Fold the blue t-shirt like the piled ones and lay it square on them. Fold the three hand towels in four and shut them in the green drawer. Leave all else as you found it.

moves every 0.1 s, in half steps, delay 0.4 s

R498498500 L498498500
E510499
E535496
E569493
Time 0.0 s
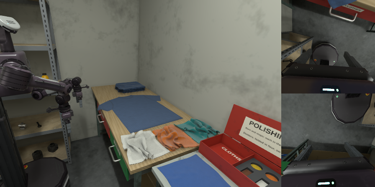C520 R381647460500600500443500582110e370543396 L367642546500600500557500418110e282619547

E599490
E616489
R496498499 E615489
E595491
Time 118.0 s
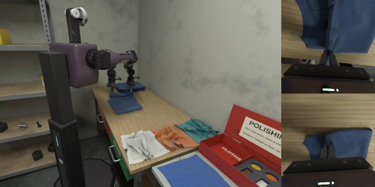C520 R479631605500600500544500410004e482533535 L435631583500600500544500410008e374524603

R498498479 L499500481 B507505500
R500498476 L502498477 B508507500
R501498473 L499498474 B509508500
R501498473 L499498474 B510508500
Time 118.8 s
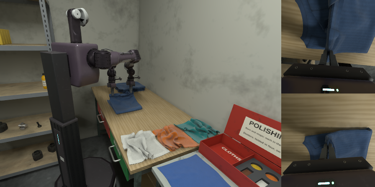C520 R479631605500600500544500410004e488531537 L435631583500600500544500410008e376525608

R500498468 L501498466 B512510500
R501498466e515496483 L501498466 B513510500
R501498466e513492484 L499498467 B513510500
R501500466 L500500468 B512510500
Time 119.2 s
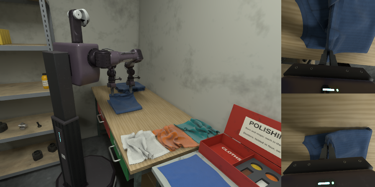C520 R479631604501600500544500410004e493530538 L435631583500600500544500410008e378526613

R499498467 L500500468 B512510500
R500496468 L500498468 B512509499
R502498470 L502498470 B511509499
R501500473498500501500 L501498473 B510508500
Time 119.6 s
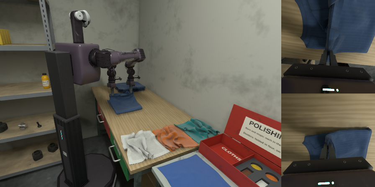C520 R479631604500600500544500410004e498529540 L435631583500600500544500410008e382526618

R499500474 L499498474 B510508500
R499498477 L499500477 B509507500
R498498479 L498500479 B508506500
R498498482 L498498482 B506505500
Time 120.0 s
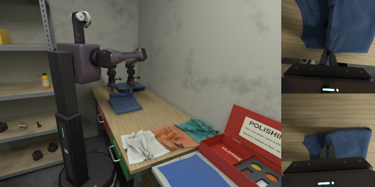C520 R479631604500600500544500410004e501528541 L436631583500600500544500410008e385527623

R499498484 L499498484 B505504500
R499498488 L499498488 B504503500
R499498491 L499498491 B503502500
hold
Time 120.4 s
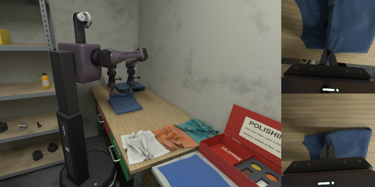C520 R479631605500600500544500410004e503528543 L435631583500600500544500410008e387528626

hold
hold
hold
hold
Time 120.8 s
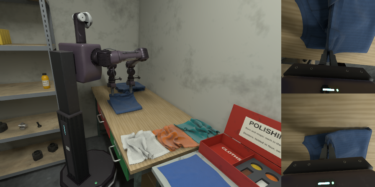C520 R479631604500600500544500410004e504528543 L436631583500600500544500410008e388528628

hold
hold
hold
R496502501 L496502501
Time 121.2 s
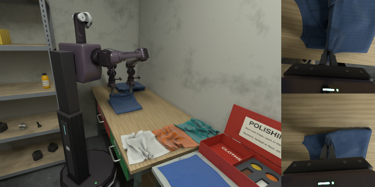C520 R479631604500600500544500410004e504528543 L436631583500600500544500410008e388528628

R493506504499500498500 L493506504499500498500
R491510511496500498500 L492512510496500498500
R488516515496500498500 L490518517496500498500
R486520519496500498500 L487522521496500498500
R485522520495500496500 L488522518493500497500
R485522520495498496500 L487522521
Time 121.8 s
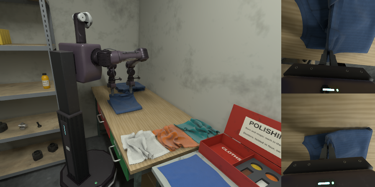C520 R479632605500600499544499410004e503529544 L435632583500600500544500410008e387529628

R485522520495498496500 L487524521495500496500
R486524519496500498500 L489524519495500496500
R487524521496500498500 L487524521493500497500
R486522522495500496500 L489522519493500497500
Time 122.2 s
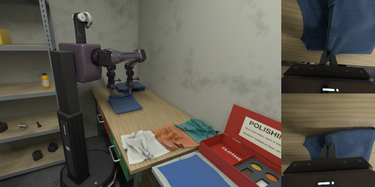C520 R476636609502600496544495410004e499532551 L433636587502600496544495410008e382532631

R485522520492500496500 L486524519493498497500
R486522519492500496500 L486524519493498497500e475508510
R488524518492500496500 L489524519492500496500
R488524518494500494500 L491522518494500494500
